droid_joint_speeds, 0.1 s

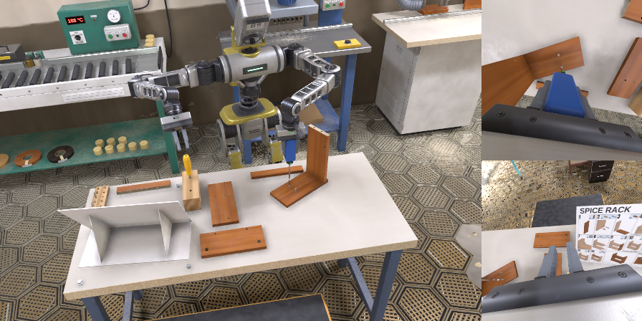R joints 93 90 -78 114 75 -59 -152, 486 -421 353, 75 0 -66, 0 -100 0, 20. L joints 93 10 -93 73 -86 88 52, 495 5 215, 0 0 -100, -18 -98 1, 42. Torso joints 463. Base. Camera 1689 -528 1194, -76 20 -62, 31 95 -7

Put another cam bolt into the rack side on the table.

[0.00, 0.00, 0.00, 0.00, 0.00, 0.00, 0.00, 0.82, -0.05, 0.02, -0.03, 0.03, -0.04, -0.05, 0.01, 0.71, 0.000, 0.000, 0.000, 0.00]
